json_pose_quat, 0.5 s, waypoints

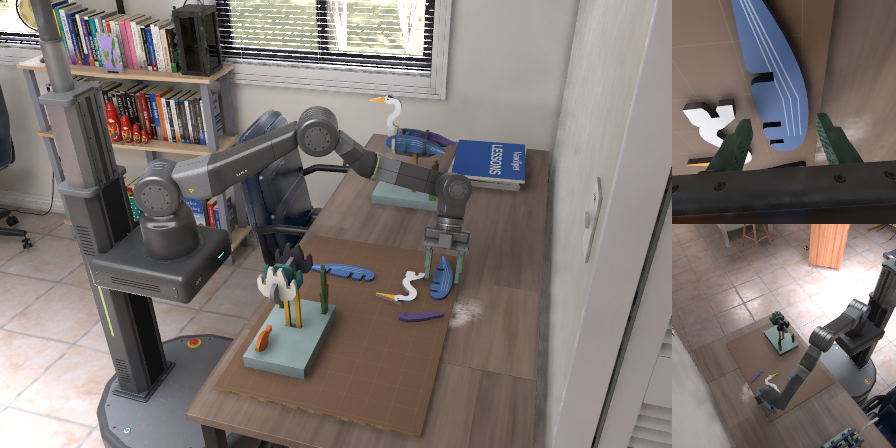R 783 99 35, 0 -41 -91, 100 1 0, 64. Base. Camera 946 -1159 952, -28 81 -52, 95 32 -3
{"arm": {"position": [0.783, 0.099, 0.035], "rotation": [0.148, 0.688, 0.695, -0.148], "gripper": 0.064}, "base": [0.000, 0.000, 0.000]}

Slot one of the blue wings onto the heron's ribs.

{"arm": {"position": [0.783, 0.099, 0.025], "rotation": [0.148, 0.688, 0.695, -0.147]}}
